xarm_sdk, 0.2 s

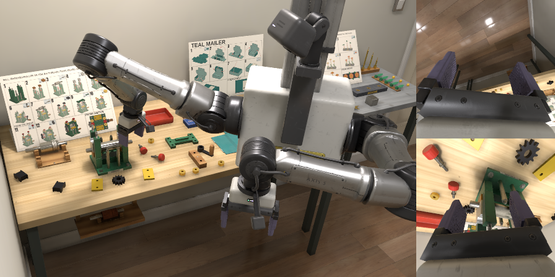R -147 -561 138, -3 -8 -100, 93 -38 0, 76. L 440 -87 359, 0 0 -100, 0 -100 0, 94. Base. Camera 1180 -94 1043, -83 -11 -54, -17 98 7
right.set_servo_cartesian([-146.7, -560.7, 137.9, 179.7, 4.9, 67.8])
right.set_gripper_position(691)
left.set_servo_cartesian([440.2, -87.2, 358.9, -180.0, 0.0, 0.1])
left.set_gripper_position(850)
base.move(0.0, 0.0, 0.0)

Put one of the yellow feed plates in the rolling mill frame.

right.set_servo_cartesian([-119.3, -521.3, 111.9, 179.6, 2.4, 89.8])
right.set_gripper_position(745)
left.set_servo_cartesian([440.0, -87.0, 359.3, -180.0, 0.0, 0.1])
base.move(0.0, 0.1, 0.0)
